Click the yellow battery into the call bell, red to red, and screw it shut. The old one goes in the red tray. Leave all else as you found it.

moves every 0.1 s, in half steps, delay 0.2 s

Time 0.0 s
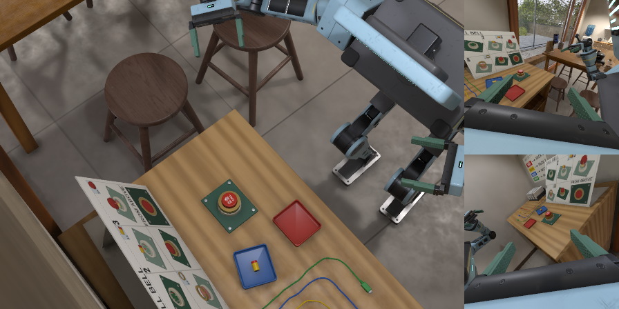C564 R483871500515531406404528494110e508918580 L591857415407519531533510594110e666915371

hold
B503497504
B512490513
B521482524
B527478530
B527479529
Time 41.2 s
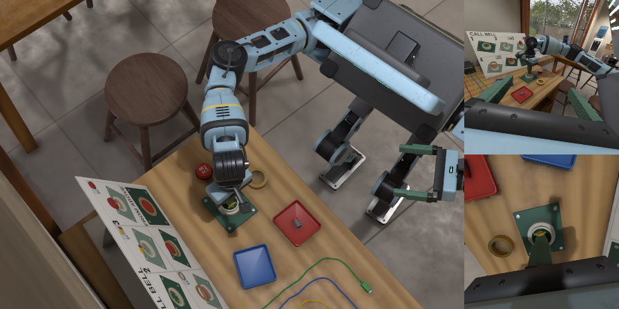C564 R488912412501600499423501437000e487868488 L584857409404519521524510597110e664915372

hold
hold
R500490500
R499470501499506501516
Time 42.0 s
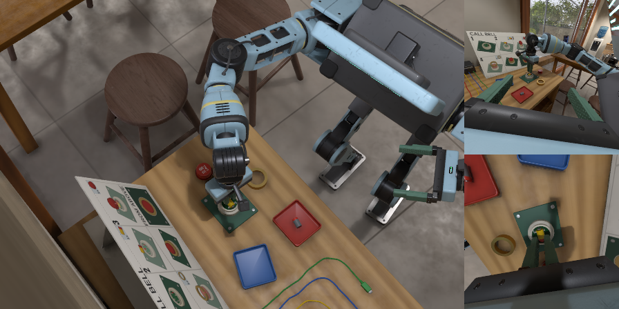C564 R487906414498600493414495449023e484864495 L584857409404519521524510597110e664915372

R455498561460576500500
R455496561458576497514
R458500558457572493500
R463508552457564490500e488522601
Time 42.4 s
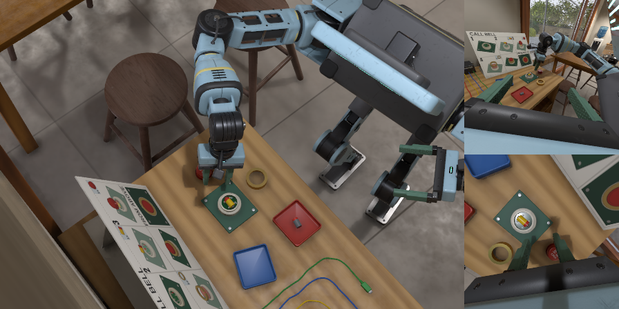C564 R477904426485595472401486506052e476866519 L584857409404519521524510597110e664915372

R477518534469544492500e494518569
R489522515485522495500
R497516503495508497500
R499508501
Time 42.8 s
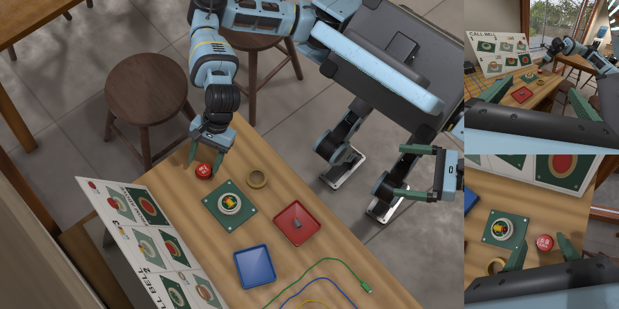C564 R471906435475586456412499547059e474870534 L584857409404519521524510597110e664915372

hold
R500500500500500500500
R500502500
R500520500
R500536500
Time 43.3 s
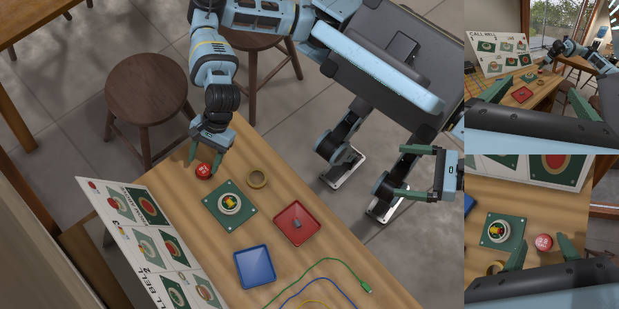C564 R471908435475586455413500549059e474871535 L584857409404519521524510597110e664915372

R500542500
R500534500
R501522501
hold
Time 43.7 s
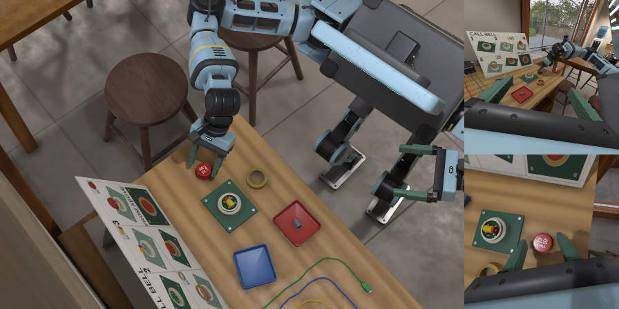C564 R471915435475586455413500549059e473874535 L584857409404519521524510597110e664915372

hold
R500500500500500500469
hold
hold
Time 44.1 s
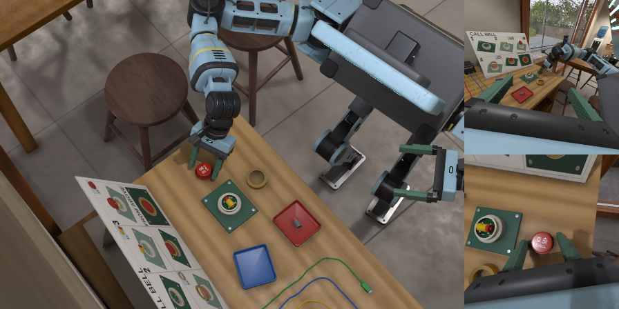C564 R471916435475586455413500549052e473874535 L584857409404519521524510597110e664915372

hold
hold
hold
R500474500
R500448497
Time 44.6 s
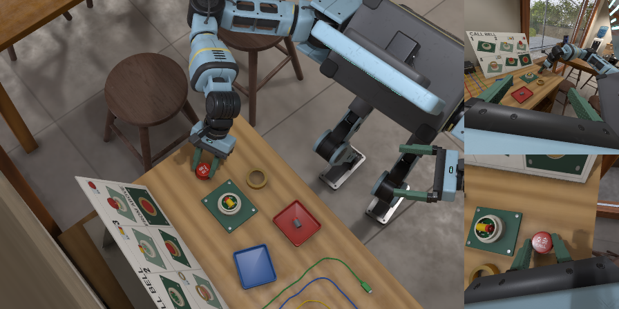C564 R471916435475586455413500549039e473874535 L584857409404519521524510597110e664915372

R512434484
R525438465e507464457
R542460439e510462433
R555486420
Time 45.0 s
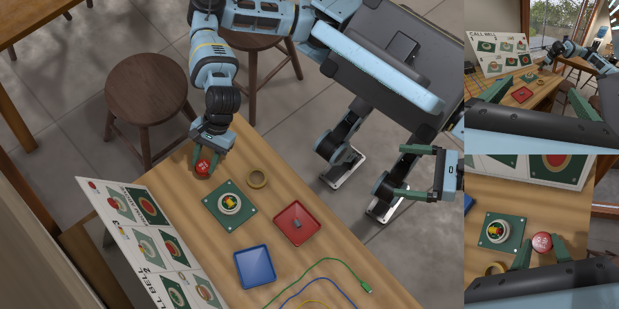C564 R472906433476586455413501549039e474869531 L584857409404519521524510597110e664915372

R561502415
R554508423499500501500
R537518448
R519526473
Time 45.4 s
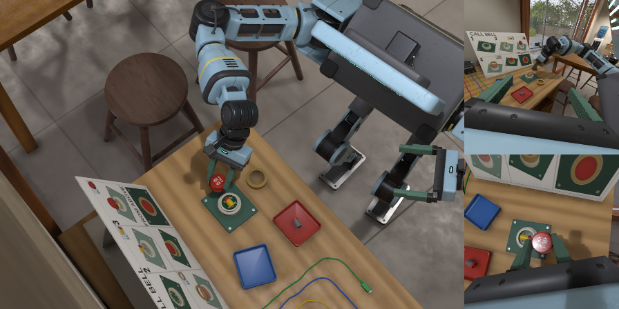C564 R484903416475586456413500549039e477865512 L584857409404519521523510597110e664915372

R505520490
R501508499
hold
hold
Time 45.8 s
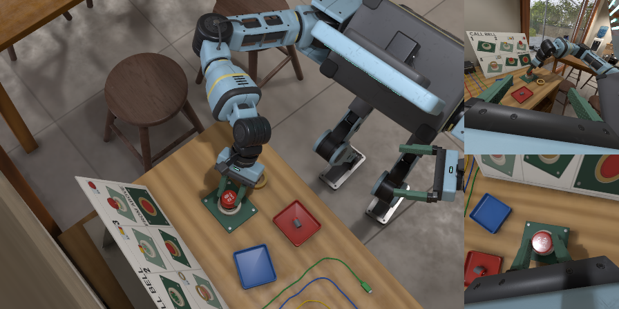C564 R488907411475586455413500549039e478866508 L584857409404519521524510597110e664915372

hold
R499506499
R499510499500502500500
R500512500
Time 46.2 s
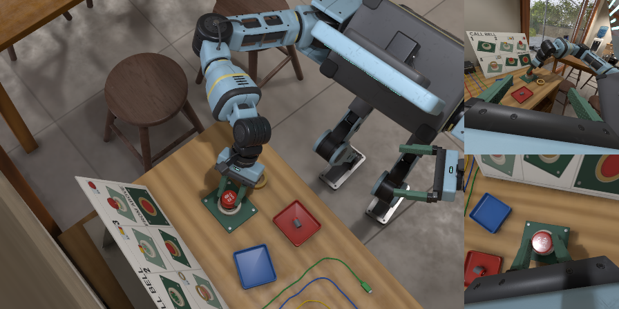C564 R488908411475586455413500549039e478866508 L584857409404519521524510597110e664915372

R500508500
R500508500
R500510500
hold
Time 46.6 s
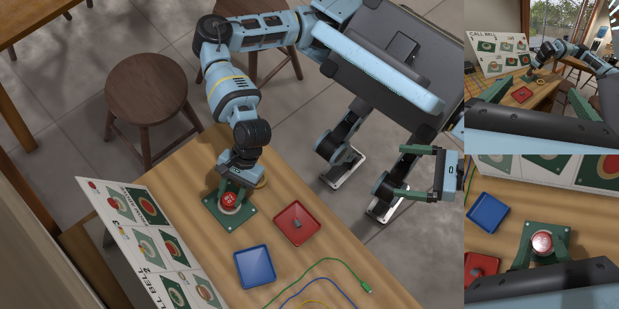C564 R488910411474586455413500550039e478867508 L584857409404519521524510597110e664915372

hold
R500500500
hold
R500500500500500500517
hold
R500498500
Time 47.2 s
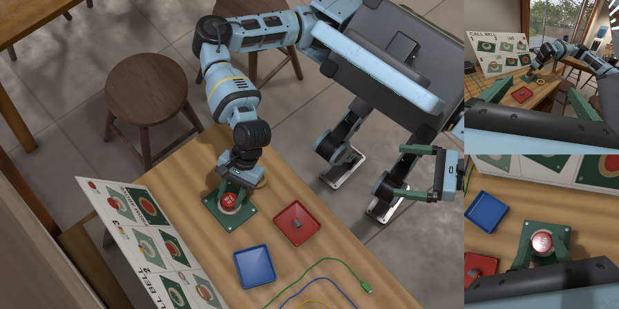C564 R488910411474586455413500550040e477868508 L584857409404519521524510597110e664915372

R500480500e504482502
R501460501504494502504e507472502
R509460510519466510500
R521476521537436518504
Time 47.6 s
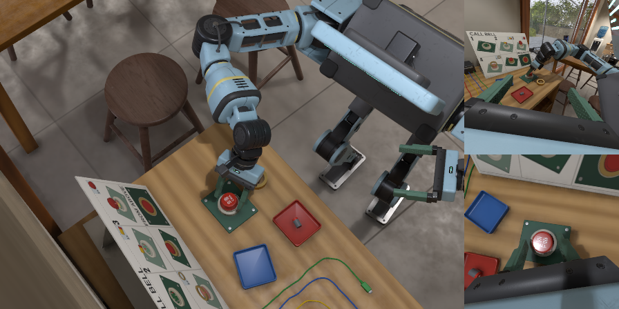C564 R488907411475586455413500549060e478865508 L584857409404519521524510597110e664915373

R528486529543420518500
R536496535544414517504
R537502539542412514500
R539502538538410509504
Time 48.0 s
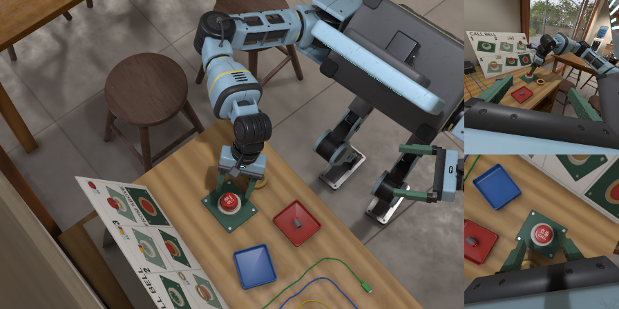C564 R493902417484594470402481492068e480861506 L584857409404519521524510597110e664915373

R539504538535408504500
R539506538534408499503
R537516536531408496500e502508487
R533528535527412495500e501512489
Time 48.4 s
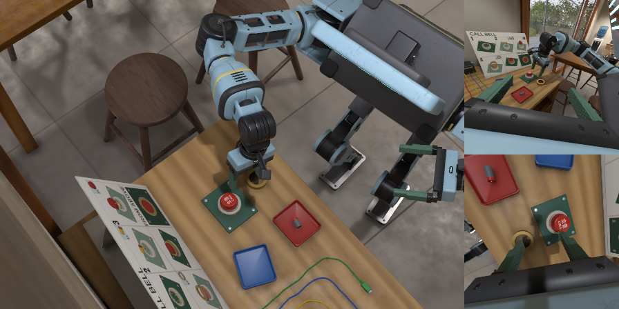C564 R502903425494599487431487428075e481862504 L584857409404519521524510597110e664915373

R523536523519440494500
R509536510509470495500
R503522503503488497500
R500508500
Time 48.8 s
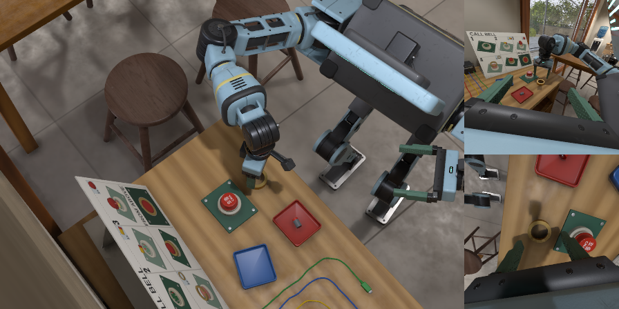C564 R507909430501600499469500405075e480866502 L584857409404519521524510597110e664915372

hold
hold
R500520500
R500540500
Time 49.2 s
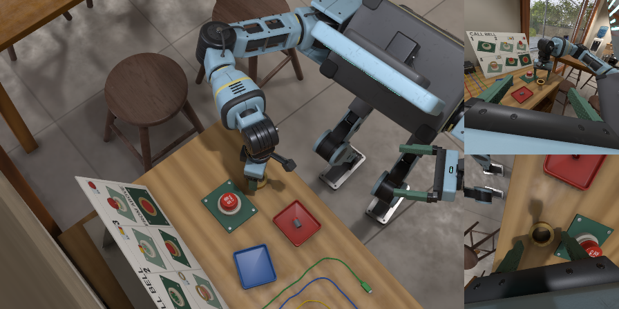C564 R507911431501600500472500404075e480866502 L584857409404519521524510597110e664915372

R499544501
R497534500
R500520500
hold
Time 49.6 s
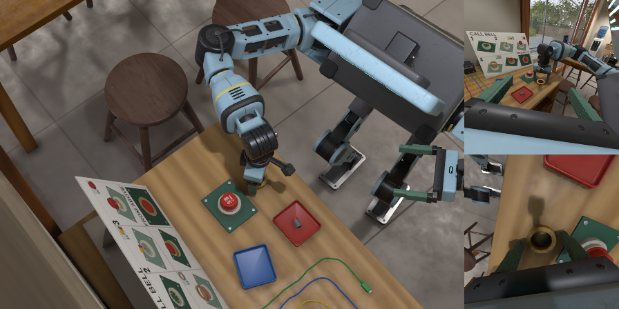C564 R507920431502600500472500404075e479870502 L584857409404519521524510597110e664915372

hold
R500500500500500500471
hold
hold
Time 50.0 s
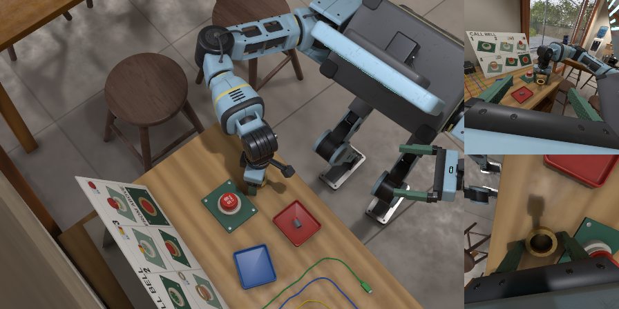C564 R507920431501600500472500404061e479871502 L584857409404519521524510597110e664915372

hold
hold
hold
R500472500
R499442499500496500500
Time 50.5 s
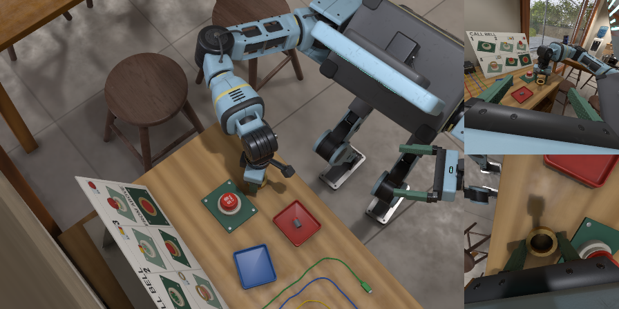C564 R507920431501600500472500404057e479871502 L584857409404519521524510597110e664915372

R492430491500468500500
R481436482500438500500e514474482
R471456470500418500500e514482477
R463478464501410501500
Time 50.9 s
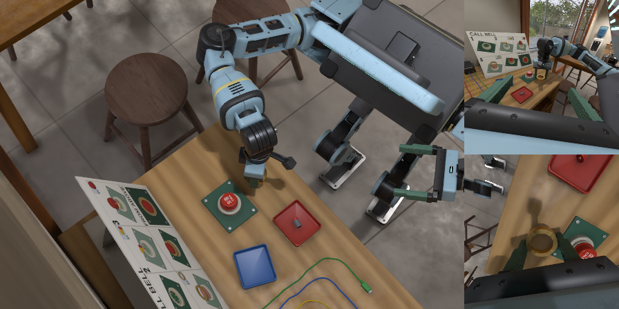C564 R505907429502600500495500400057e481866500 L584857409404519521524510597110e664915372

R457492458501406501500
R457496458500406500500
R457496458500406500500
R459498459500408500500
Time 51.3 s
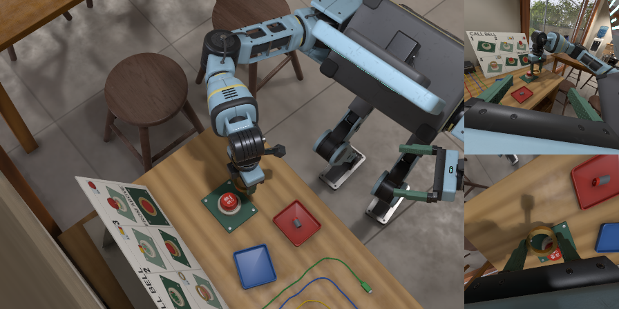C564 R496904420502600500559499419057e484866494 L584857409404519521523510597110e664915372

R467506465500420500500
R476516476499438501500
R487518488499462501500
R493510495500484500500
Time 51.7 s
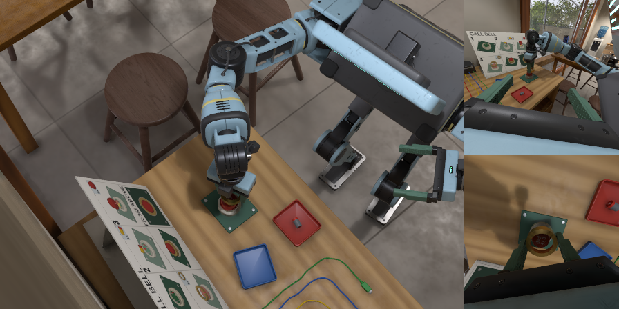C564 R489906412502600500595498469057e487869487 L584857409404519521523510597110e664915372

R499502499500496500500
hold
hold
R500500500
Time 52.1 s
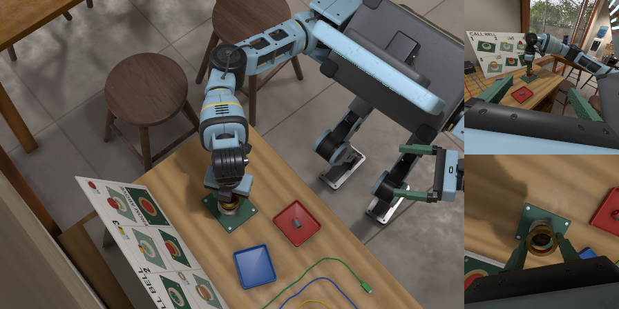C564 R488906412502600500596498472057e487869486 L584857409404519521524510597110e664915372

R500508500
R500518500
R500524500499498501500
R500524500
R500524500500500500500
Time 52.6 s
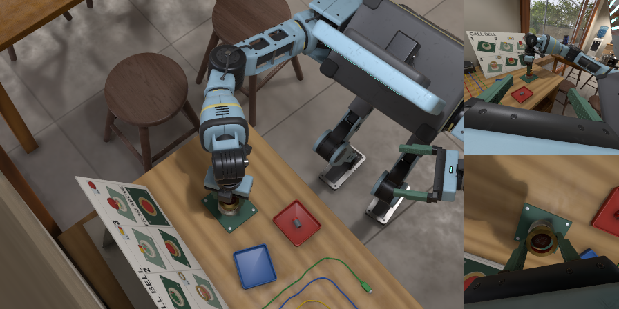C564 R488909412501600500596499473057e487871487 L584857409404519521524510597110e664915372

R500520500
R500512500
hold
hold
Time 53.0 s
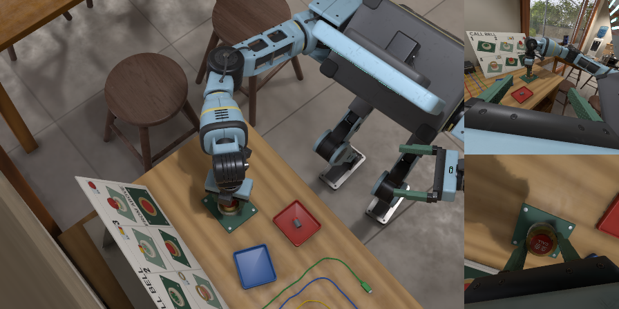C564 R488913412502600500596498473057e486873487 L584857409404519521524510597110e664915372

hold
R500502500500528500500
R500502500500558500500e500494503
R500502500500582500500
R500502500500598500500
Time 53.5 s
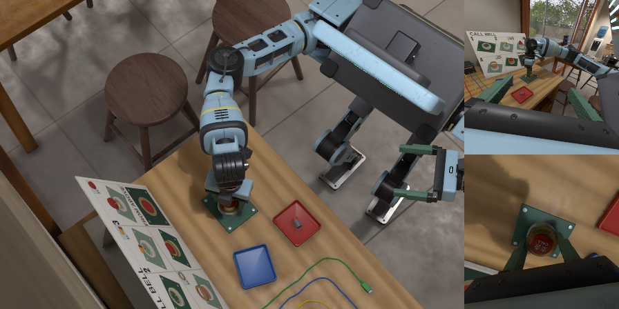C564 R488913412502600500589498454057e486872488 L584857409404519521524510597110e664915372

R500502500500604500500
R500502500500604500500
R500502500500604500500e501488501
R500502500500604500500
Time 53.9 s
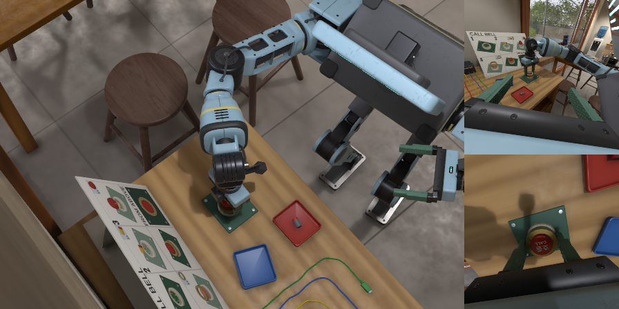C564 R488913412502600500542499409057e486872488 L584857409404519521524510597110e664915372

R500502500501604501500
R499502499500604500500
R499502499500604500500
R499502499500606500500
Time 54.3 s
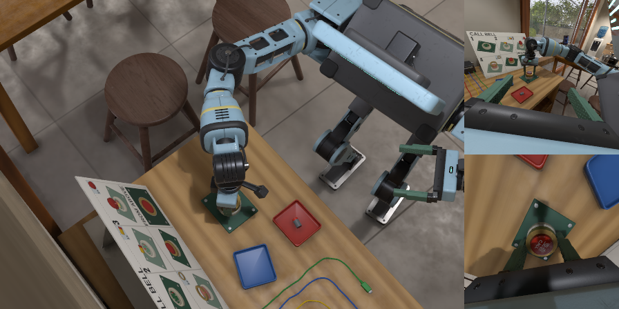C564 R488914412501600500467500406057e486870488 L584857409404519521524510597110e664915372

R499502499500606500500
R499502499500604500500
R499502499500604500500e501492501
R497502500500604500500
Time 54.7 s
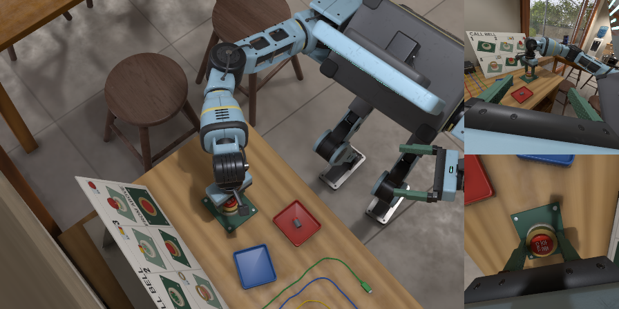C564 R488914412502600500410501457057e486869488 L584857409404519521524510597110e664915372

R497502500500604500500
R497502500500606500500
R497502500500606500500e501490499
R497502500500604500500
